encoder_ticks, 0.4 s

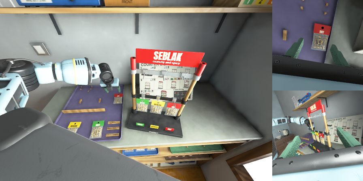R joints -4 46 29 109 146 -69 106, 362 -366 293, 40 90 18, 91 -40 -1, 101. L joints 105 55 -110 94 74 -63 -113, 542 368 112, 30 9 -95, 37 -93 3, 75. Torso joints 503. Base. Head 21 42. Camera 112 30 584, 69 26 -67, 35 -94 0
1999,2577,2378,3285,3708,1264,3252,101,3240,2678,801,3122,2889,1327,759,75,503,0,0,2048,2284,2526

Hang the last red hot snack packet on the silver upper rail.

1999,2576,2378,3285,3708,1264,3252,101,3175,2569,830,2873,3092,1259,579,75,503,0,0,2048,2284,2526
